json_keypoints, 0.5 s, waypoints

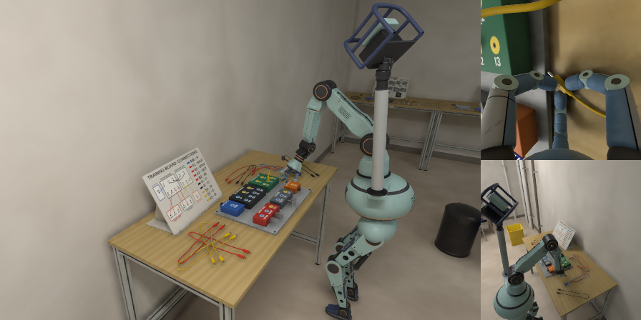R 430 69 827, 33 46 -82, -48 -67 -57, 14, tips 0 -14 133, 14 7 133, -13 7 133. Base. Camera -194 1598 1661, 48 -78 -39, -85 -52 0
{"arm": {"points": [389.6, 13.0, 925.7, 437.8, 79.7, 836.7, 421.7, 57.3, 817.6], "thumb": [0.0, -14.4, 132.6], "index": [13.6, 7.3, 132.7], "middle": [-12.7, 6.9, 132.9]}, "base": [0.0, 0.0, 0.000]}

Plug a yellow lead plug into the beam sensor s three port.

{"arm": {"points": [390.3, 12.6, 923.7, 434.5, 75.2, 830.9, 425.0, 61.8, 819.4], "thumb": [0.0, -10.8, 130.3], "index": [6.6, 3.9, 128.1], "middle": [-5.1, 3.2, 127.9]}, "base": [-0.2, 0.2, 0.000]}
